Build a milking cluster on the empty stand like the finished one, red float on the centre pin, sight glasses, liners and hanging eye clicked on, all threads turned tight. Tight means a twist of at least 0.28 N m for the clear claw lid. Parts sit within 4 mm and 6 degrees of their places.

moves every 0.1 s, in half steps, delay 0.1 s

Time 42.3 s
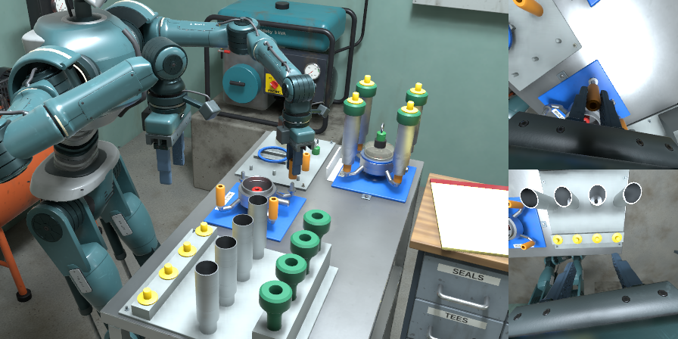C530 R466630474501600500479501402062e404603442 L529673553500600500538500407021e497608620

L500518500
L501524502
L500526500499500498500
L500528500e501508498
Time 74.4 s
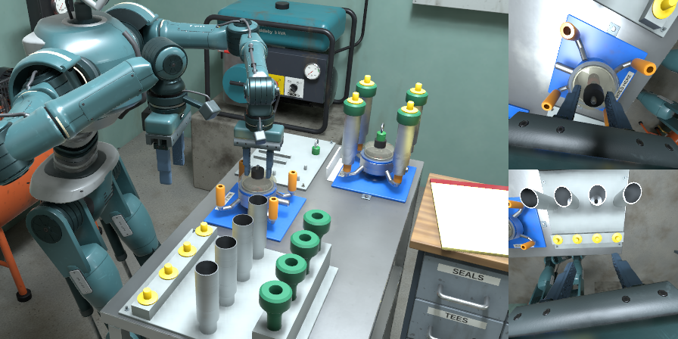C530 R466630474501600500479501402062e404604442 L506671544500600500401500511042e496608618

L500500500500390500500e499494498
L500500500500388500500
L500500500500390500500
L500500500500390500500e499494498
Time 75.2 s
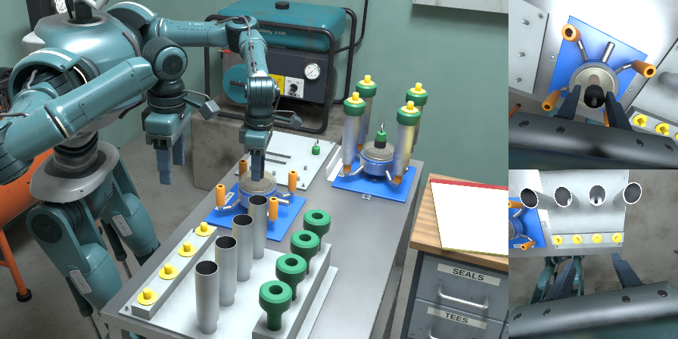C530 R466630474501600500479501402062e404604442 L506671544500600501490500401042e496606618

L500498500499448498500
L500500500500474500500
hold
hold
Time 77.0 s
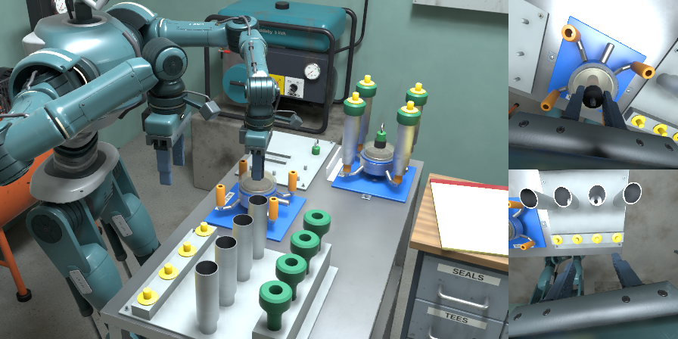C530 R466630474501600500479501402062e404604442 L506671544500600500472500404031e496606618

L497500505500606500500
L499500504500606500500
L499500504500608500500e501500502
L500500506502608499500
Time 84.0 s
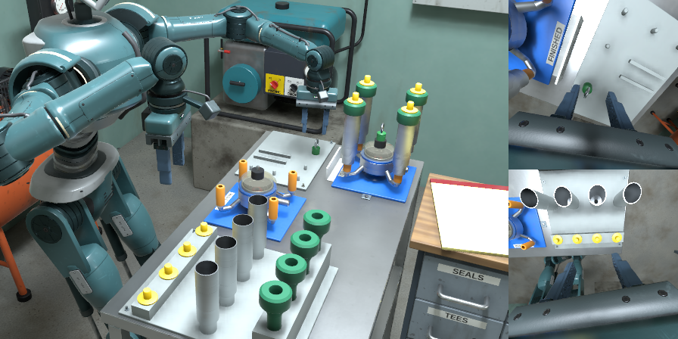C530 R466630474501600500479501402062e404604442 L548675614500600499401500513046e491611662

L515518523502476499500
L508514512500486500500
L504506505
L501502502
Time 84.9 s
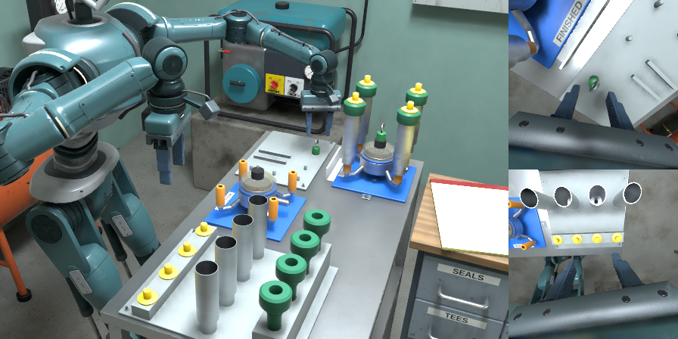C530 R466630474501600500479501402062e404604442 L551681619500600499400500495046e491614662

L500556500e500522494
L500552500e502516491
L500540500
L500524500
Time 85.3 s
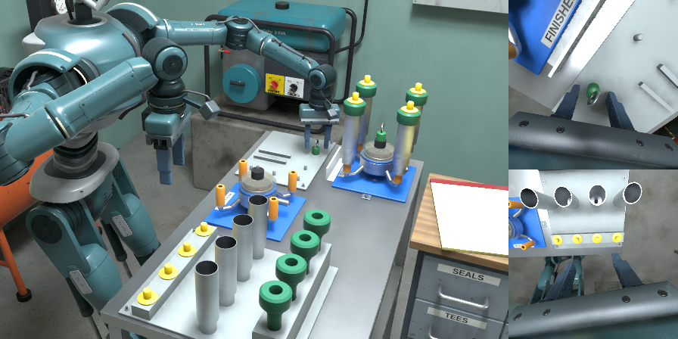C530 R466630474501600500479501402062e404604442 L551691619499600500400499495046e492618661

hold
hold
hold
hold
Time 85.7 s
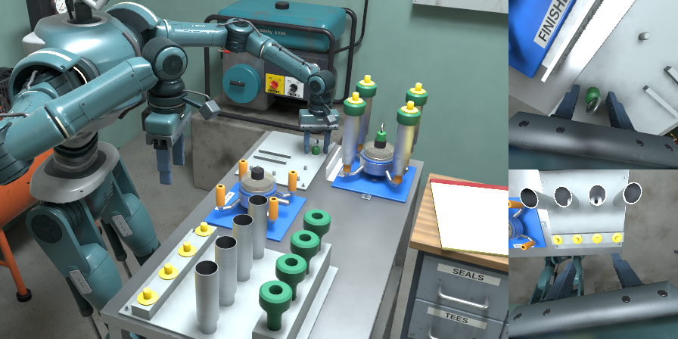C530 R466630474501600500479501402062e404604442 L551694619500600499400499495046e492619660

L500500500500500500460
L500500500500500500460
L500500500500500500460
hold
hold
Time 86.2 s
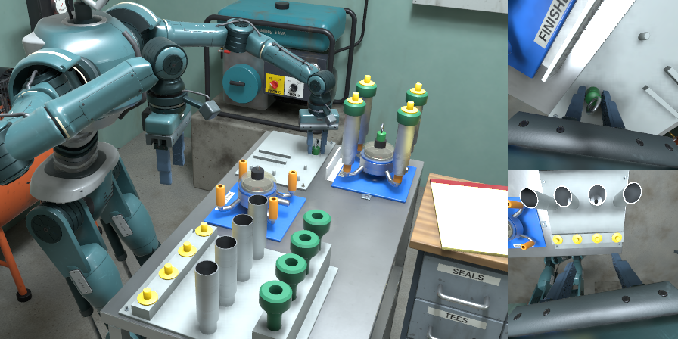C530 R466630474501600500479501402062e404604442 L551694619500600499400500495023e492619660

hold
L500496500
L500482500
L499462496
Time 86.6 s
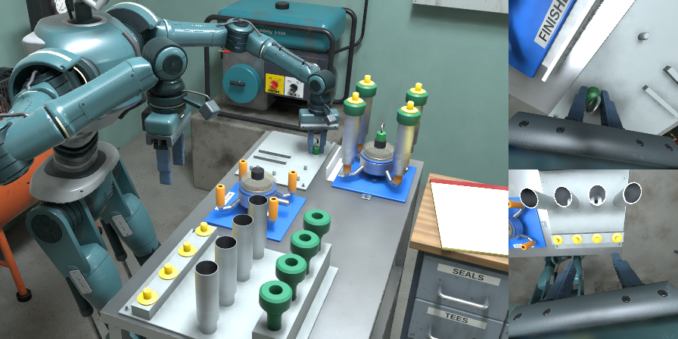C530 R466630474501600500479501402062e404604442 L551694619500600499400499495022e492619660

L488438481
L479420462
L467420443
Re500500500 L458430427500502500500e505462488
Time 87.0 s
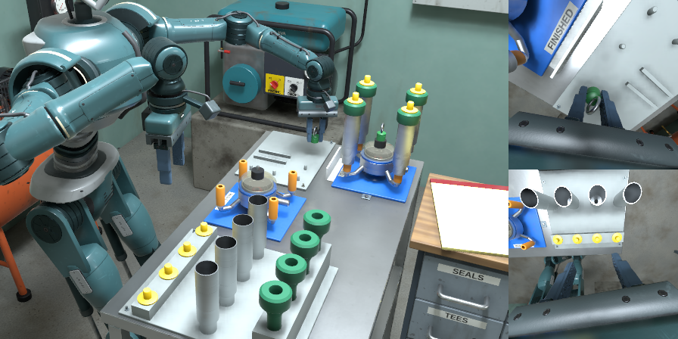C530 R466630474501600500479501402062e404604442 L548680614500600500400500495022e491614662

L451442416e510468476
L447452411500502500500e510472470
L445462405e512476461
L445468405501502502500
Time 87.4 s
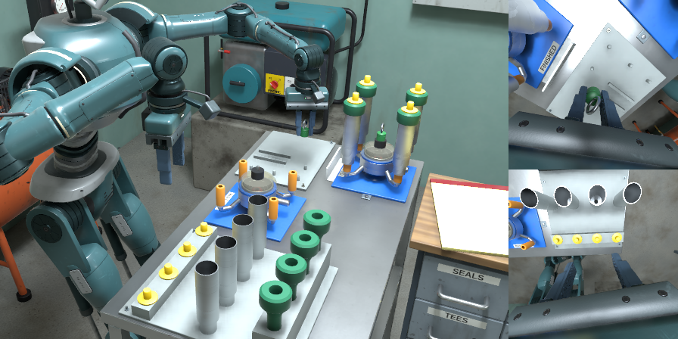C530 R466630474501600500479501402062e404604442 L537669596501600500400501496022e493607658

L445470405501504502500
L443476404
L443480404
L445482404498502501500e509486431
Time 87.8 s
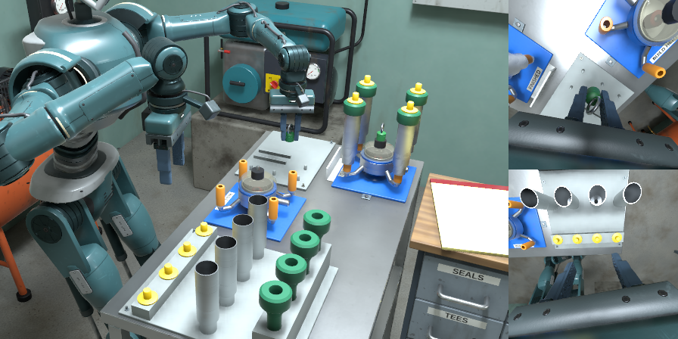C530 R466630474501600500479501402062e404604442 L525663577500600501400500498022e496604647

L445484404498504501500e506486427
L442488402500504500500e502490422
L443492404e499494417
L447494409500502500500e494496423
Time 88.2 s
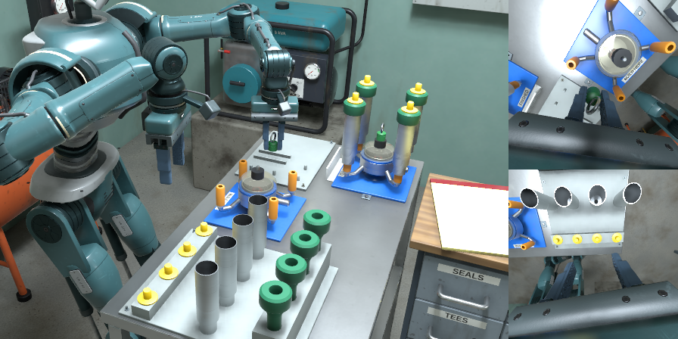C530 R466630474501600500479500402062e404604442 L514660557500600501400500500022e497602632

L462498432e493498442
L475502455
L488504481
hold
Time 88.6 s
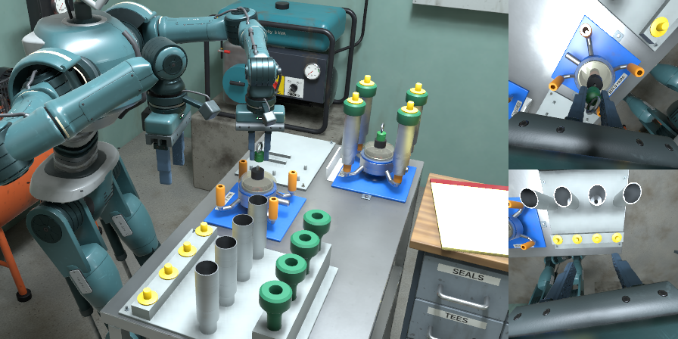C530 R466630474501600500479501402062e404604442 L506660544500600501400500501022e496601618

L500500500
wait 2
L500500500500496500500
L500502500500492500500
L499502498500488500500
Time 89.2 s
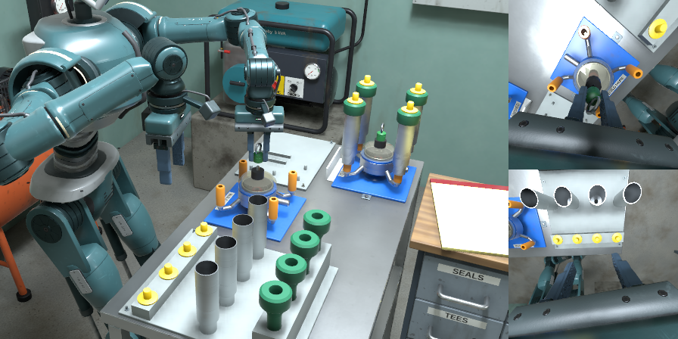C530 R466630474501600500479501402062e404604442 L506660544500600501400500501022e496601618

L499504498500486500500
L499510498500490500500
L500518500500494500500
L500526500
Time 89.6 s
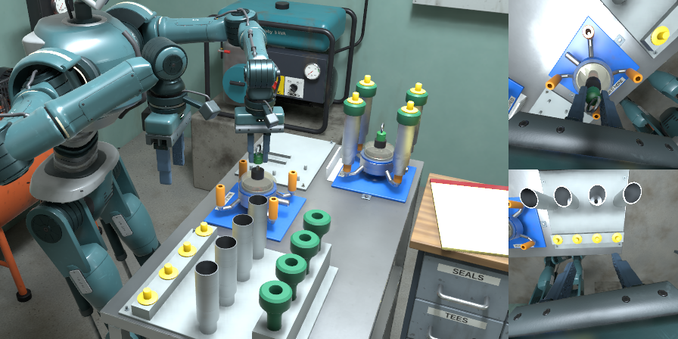C530 R466630474501600500479501402062e404604442 L506661544500600501400500492022e496602617

L500530500
L500530500
L500528500
L500534500
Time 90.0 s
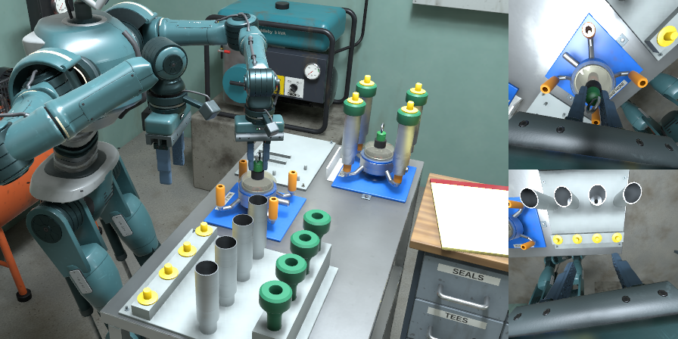C530 R466630474501600500479501402062e404604442 L506666544500600501400500490022e496605617

L500542500
L499542498
L500536500
L500516500
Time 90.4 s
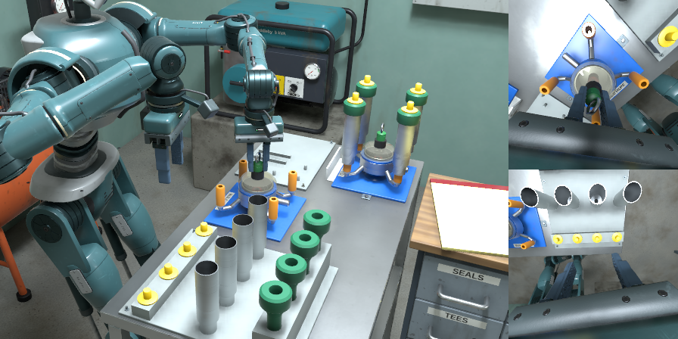C530 R466630474501600500479500402062e404604442 L506667544501600500400500490023e496606617

L500500500e499490502
L500496500
hold
L499494498
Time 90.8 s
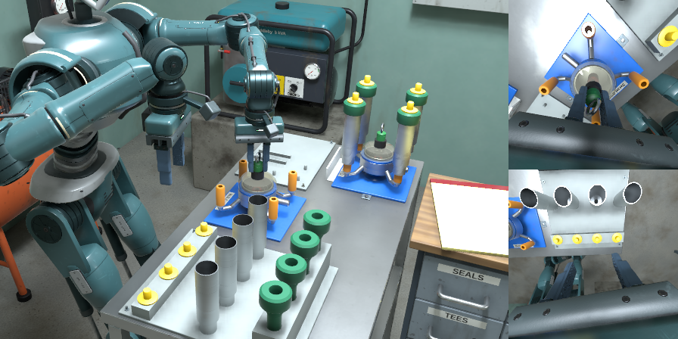C530 R466630474501600500479501402062e404604442 L506667544500600500400500490022e496605617

hold
hold
L500500500
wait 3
L500500500500500500500
hold
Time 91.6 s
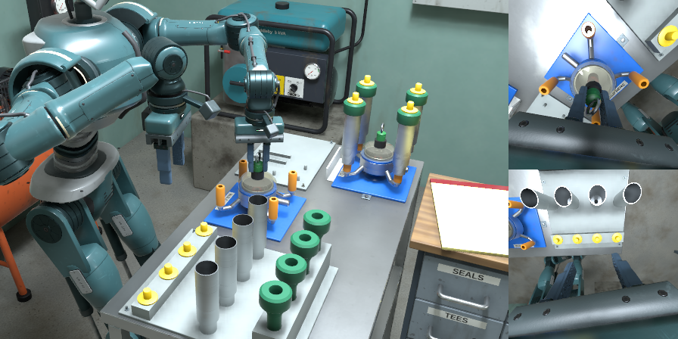C530 R466630474501600500479501402062e404604442 L506667544500600500400500491022e496605617

hold
hold
L500500500500500500520
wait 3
L500496500
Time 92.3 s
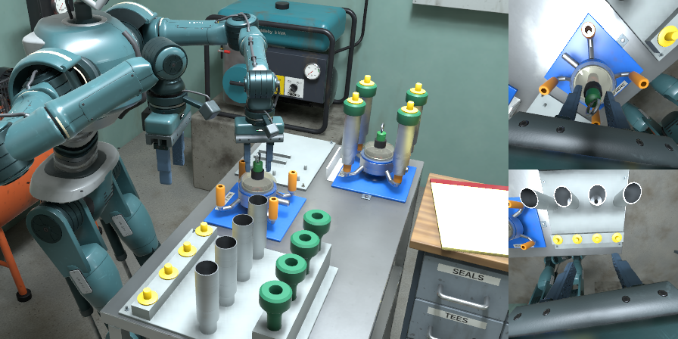C530 R466630474501600500479501402062e404604442 L506667544500600500400500491042e496605617

L500478500
L500456500500498500500
L501426504
L504406513500496500500
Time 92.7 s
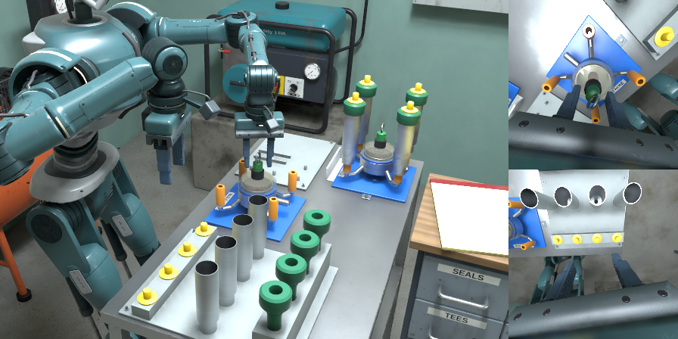C530 R466630474501600500479501402062e404604442 L506663544500600500400500490042e496603618

L509402537500488500500e495446533
R502500501 L516414562500480500500
R510500507 L521432581500474500500
R523502514 L525446593500470500500
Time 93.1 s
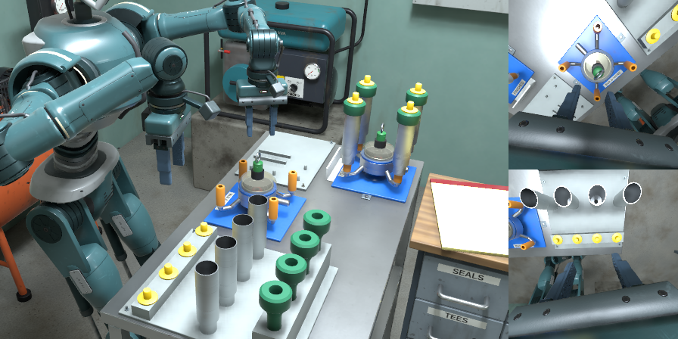C530 R466630474501600500479501402062e404604442 L508644551500600500402500482042e495593624

R543510525 L525458601500468500500
R563520536 L529464606500466500500e485482592
R575528543 L529474608501466502500e480486589
R580534546 L529480608501464502500
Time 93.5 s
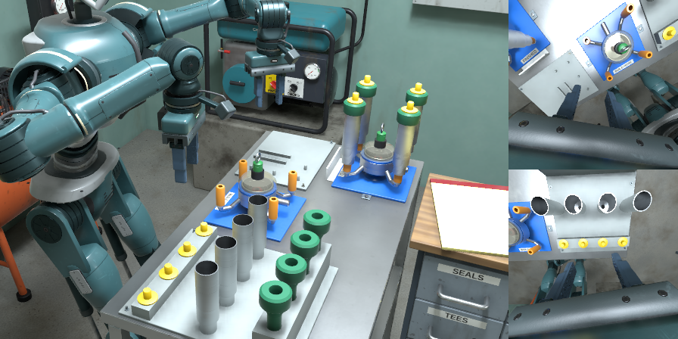C530 R474632479501600500479501402062e413602443 L513634571501600500408500461042e493589643

R580538546500502500500 L527484609500464500500
R580542546 L528486611502464499500
R577546544 L528490611502466499500
R572550541e566504533 L529496608501466502500e466506570
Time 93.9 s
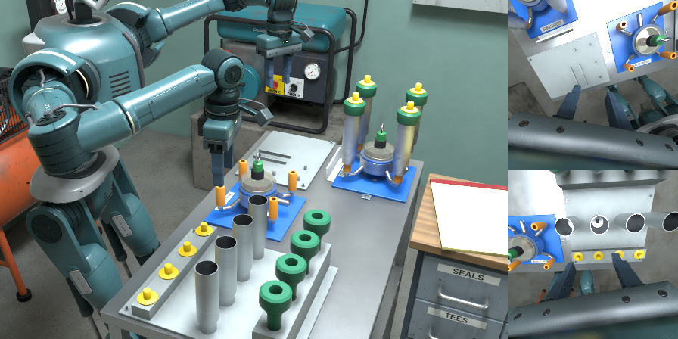C530 R491640488500600500478500402062e429602448 L519630594501600499421500438042e488589661

R565558537e557508531 L529498608500466500500e465508566
R553558531 L527500599500468500500e468508555
R532548518 L517506574500476500500
R517534508 L511506547500484500500
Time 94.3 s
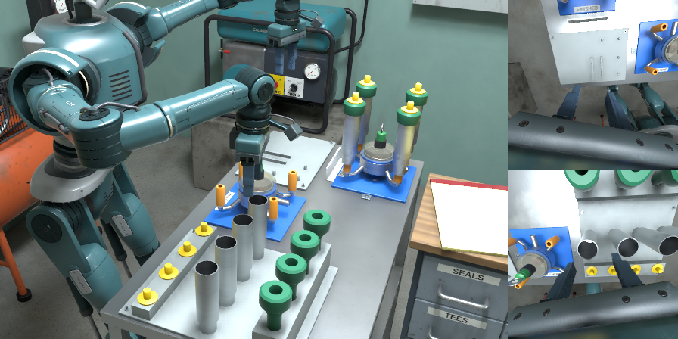C530 R505651496500600500478500402062e442603455 L525630615500600499438500421042e481591675

R505518503 L506504519
L502500506
L500500500
R499498498
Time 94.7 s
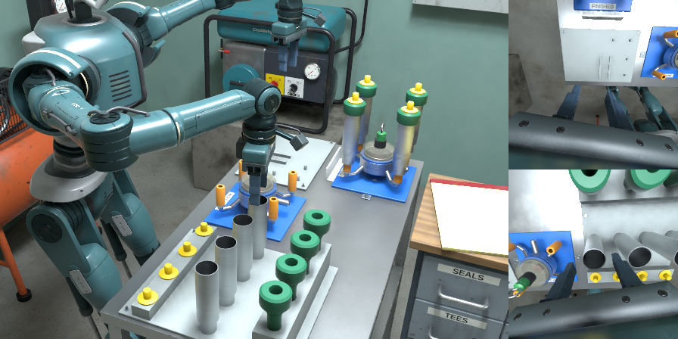C530 R507656497501600500478500402062e444605456 L526631622500600499444499417042e479592678

hold
hold
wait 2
R499514498
R499530498
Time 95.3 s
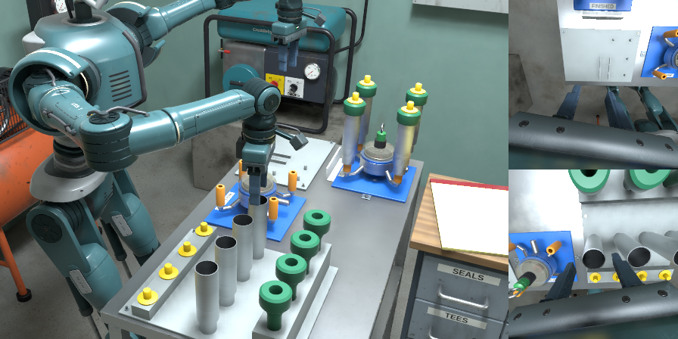C530 R507656497501600500478500402062e444605456 L526630622500600499444500417042e479592678

R499548498
R500554500
R500552500
R500540500
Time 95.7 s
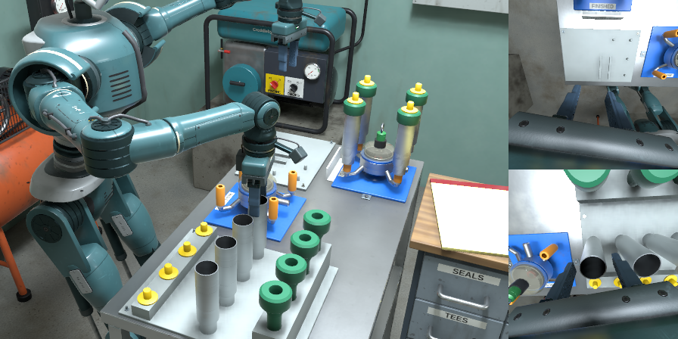C530 R507664497501600500478500402062e444609455 L526630622500600499444500417042e479592678

R498522501
hold
R500500500
hold
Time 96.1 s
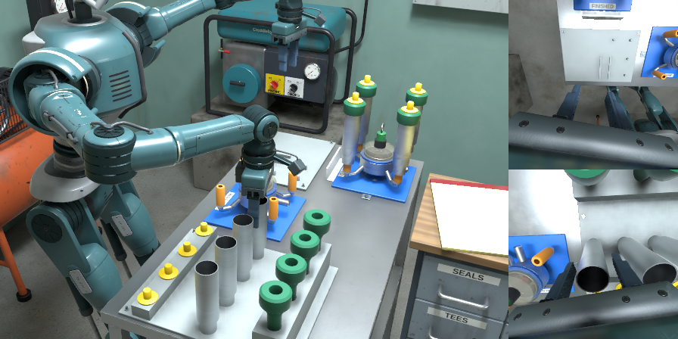C530 R507669497501600500478500402062e444611455 L526630622500600499444500417042e479592678

hold
hold
R501500502
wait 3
R500500500500500500460
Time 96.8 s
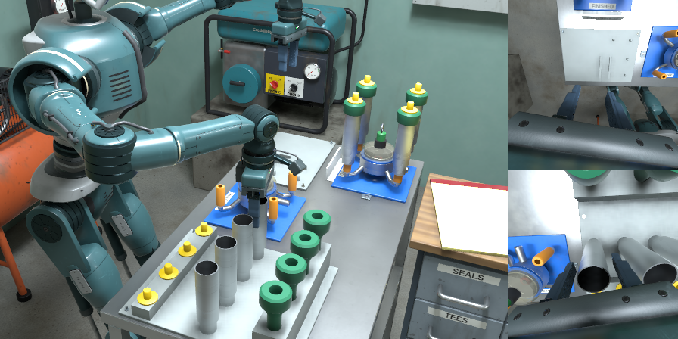C530 R507669497501600500478500402062e444611456 L526630622500600499444500417042e479592678

R500500500500500500460
R500500500500500500460
R500500500500500500460
R500500500500500500490
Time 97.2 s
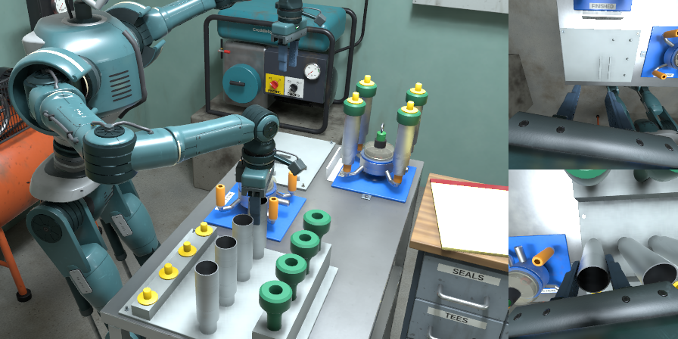C530 R507669497501600500478500402041e444611456 L526630622500600499444500417042e479592678

R500500500500500500490
R500492500500500500490
R500476500
R503446503
R505416509
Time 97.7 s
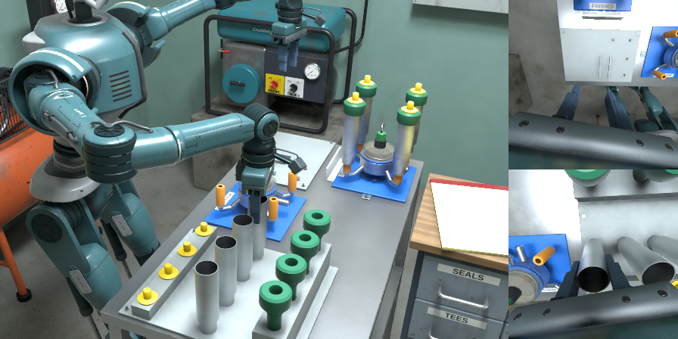C530 R507668497501600500478500402041e444610456 L527630622500600499444500417042e479592678

R512402528
R521408552
R531426577e552460551
R537448591500502500500e558464562
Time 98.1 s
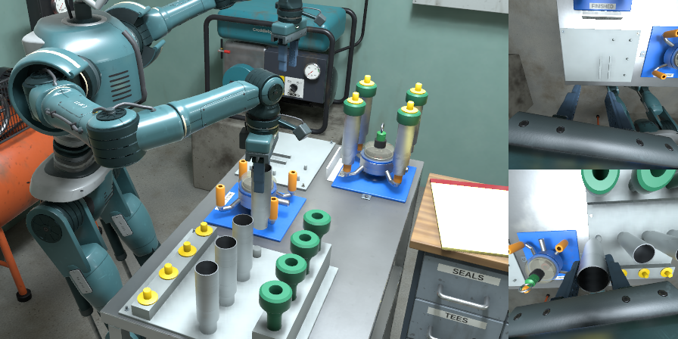C530 R509650502501600500478500402041e448603459 L526630622500600499444500417042e479592678

R539464599
R542478602
R543488604
R543496606
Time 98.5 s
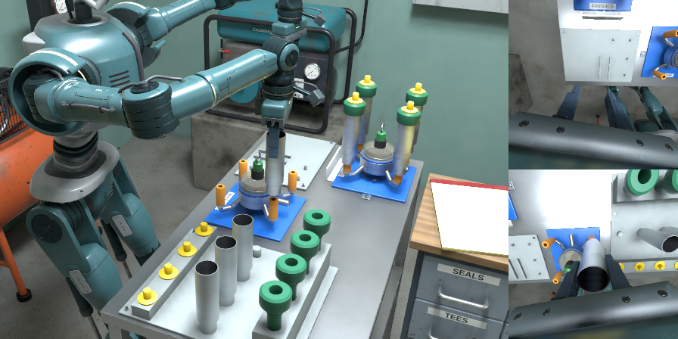C530 R517641522500600500477500403041e460598474 L526630622500600499444500417042e479592678

R541504607
R540510603
R533512586
R524512560
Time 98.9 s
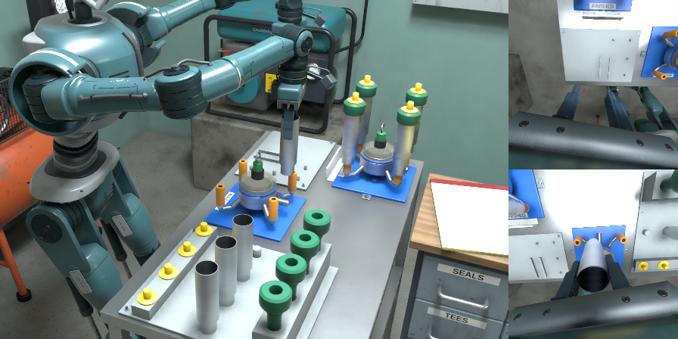C530 R526642544501600500477500403041e471597494 L526630622500600499444500417042e479592678

R513510532
hold
R502500501
hold
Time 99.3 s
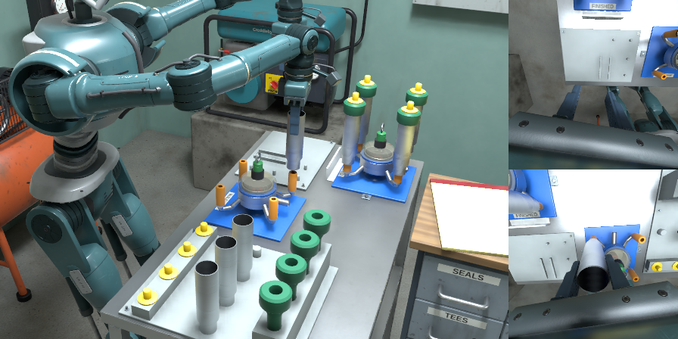C530 R530644552501600500477500403041e474598503 L526630622500600499444500417042e479592678

hold
R500508500
R500516500
R498524499
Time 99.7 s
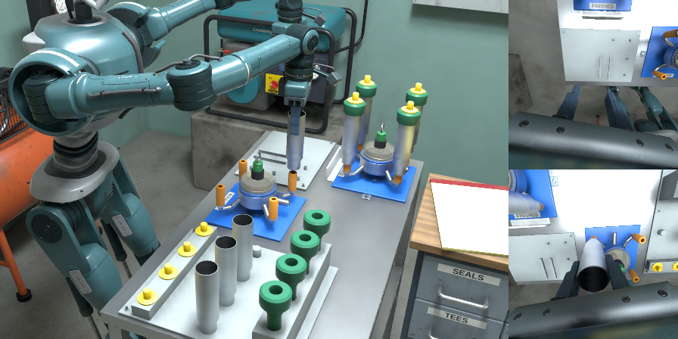C530 R530644553501600500477500403041e474599503 L526630622500600499444500417042e479592678

R498526501
R498526501
R500526500
R500524500
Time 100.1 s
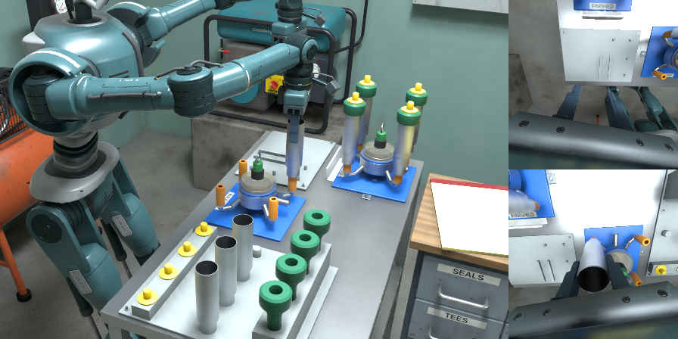C530 R530650553501600500477500403041e474601502 L526630622500600499444500417042e479592678

R500520500
R500510500
hold
hold
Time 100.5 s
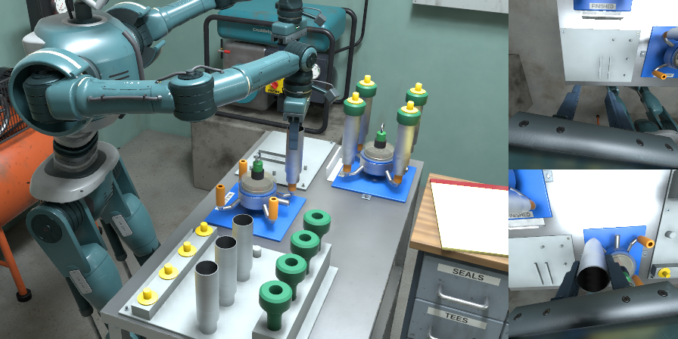C530 R530654553501600500477500403041e474603502 L526630622500600499444500417042e479592678

hold
hold
R500502500500500500521
hold
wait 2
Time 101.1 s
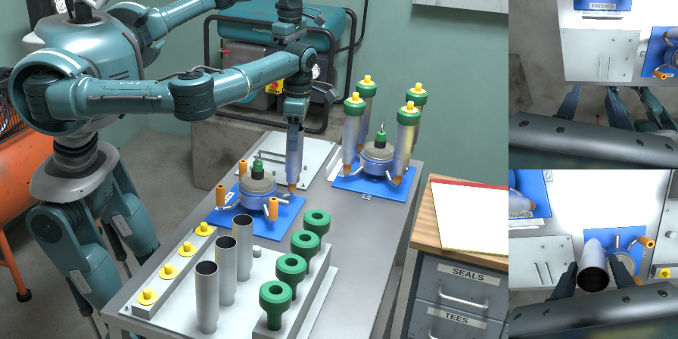C530 R530654552501600500477500403056e474603502 L526630622500600499444500417042e479592678

hold
hold
R500490500
R500474500
R499450498
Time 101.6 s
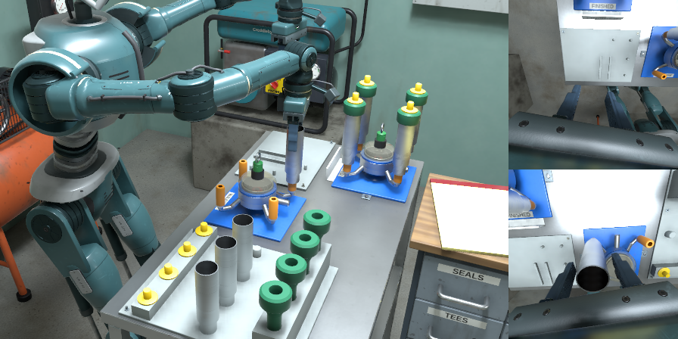C530 R530653552501600500477500403062e474603502 L526630622500600499444500417042e479592678

R498428494
R491424478
R482436453
R472462425501502502500
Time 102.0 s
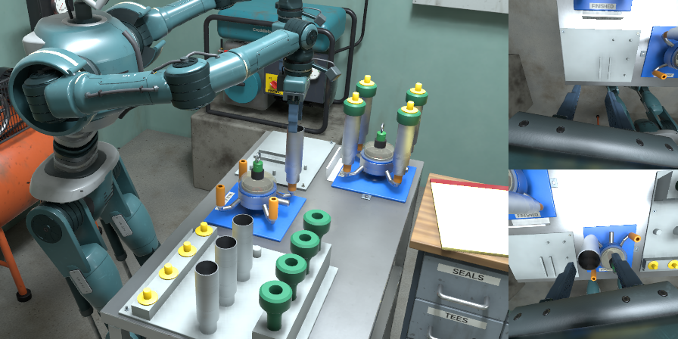C530 R528639550501600500477500403062e473597501 L526630622500600499444500417042e479592678

R463484407
R458502398e455498401
R458514398500500500500
R458522398
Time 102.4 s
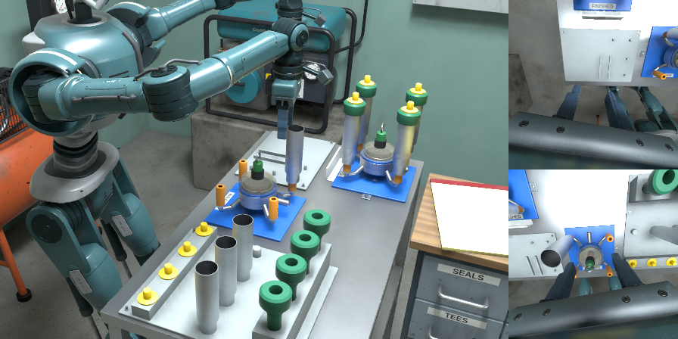C530 R521636530501600500477501403062e466595484 L526630622500600499444500417042e479592678

R458528398
R460530399
R460534399
R458536400
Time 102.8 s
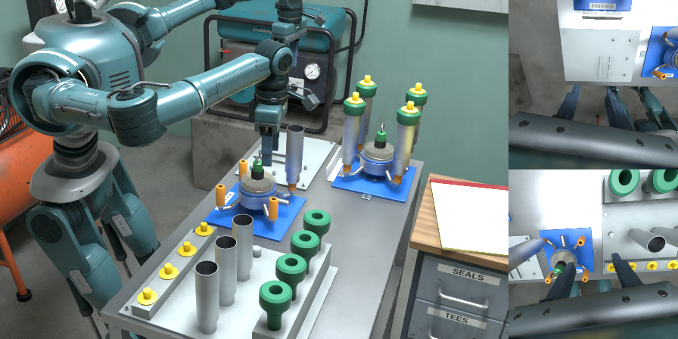C530 R512642509501600501477501403062e454599466 L526630622500600499444499417042e479592678

R459538402
R461540403
R463542407
R467540422
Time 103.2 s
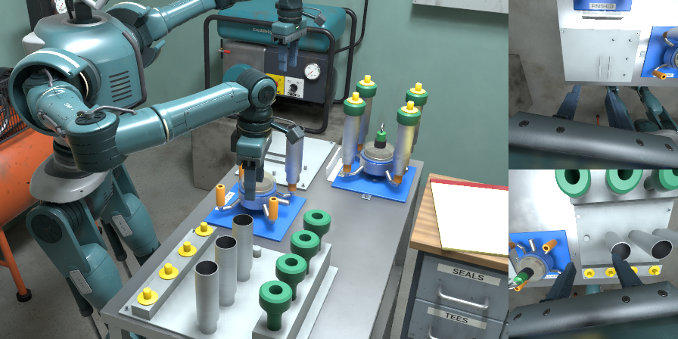C530 R503650489501600501477501403062e440604453 L526630622500600499444499417042e479592678

R478530446500502500500
R487520470
R497508488
hold
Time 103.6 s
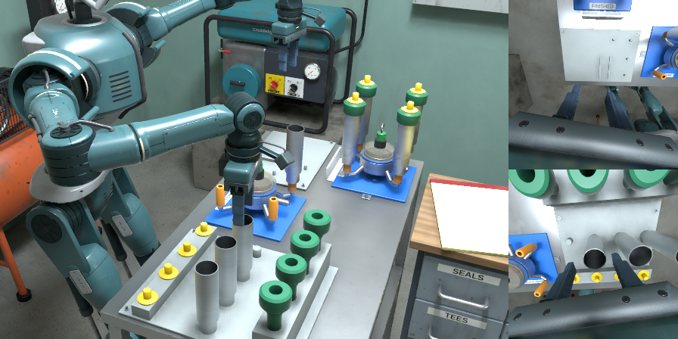C530 R499656479501600501476501403062e430607448 L526630622500600499444500417042e479592678

hold
hold
R500514500e502496501
R500532500
R498546501
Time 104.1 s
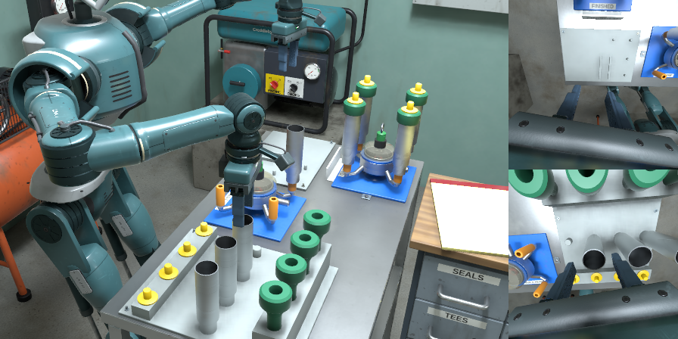C530 R499657478501600500476501403062e430607448 L526630622500600499444500417042e479592678

R498554501
R500550500
R500540500
R500522500
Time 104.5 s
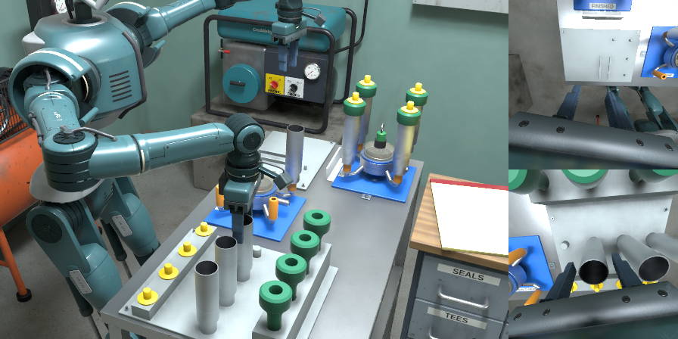C530 R499667478501600500476501403062e430610448 L526630622500600499444500417042e479592678

hold
hold
hold
R500500500500500500460
R500500500500500500460
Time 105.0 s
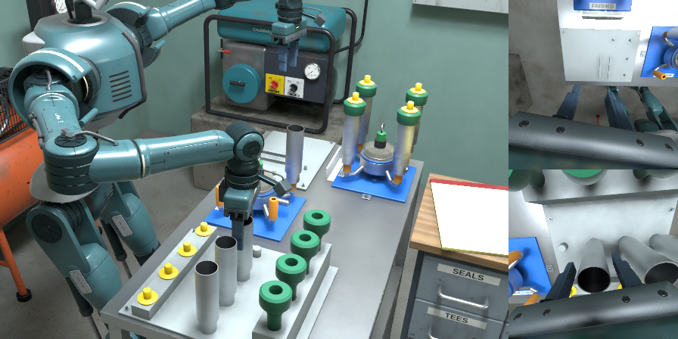C530 R499670478501600500476501403062e430611448 L526630622500600499444500417042e479592678

R500500500500500500460
R500500500500500500460
R500500500500500500460
R500500500500498500490
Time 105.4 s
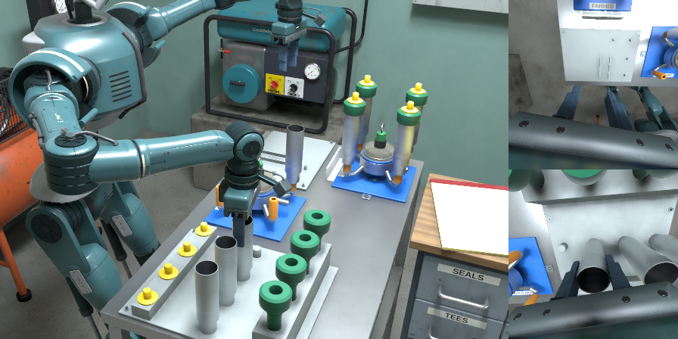C530 R499670478501600500476500403041e430611448 L526630622500600499444500417042e479592678

R500490500500498500490
R500474500500500500490
R501448504
R502422508
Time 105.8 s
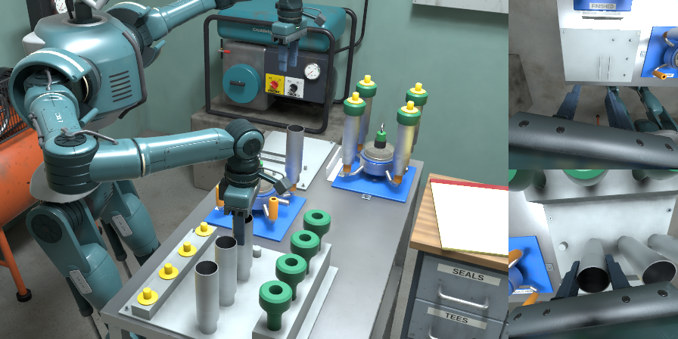C530 R499668478501600500477500403041e430611448 L526630622500600499444500417042e479592678

R500408523
R499410546
R499418569e533460522
R499424584
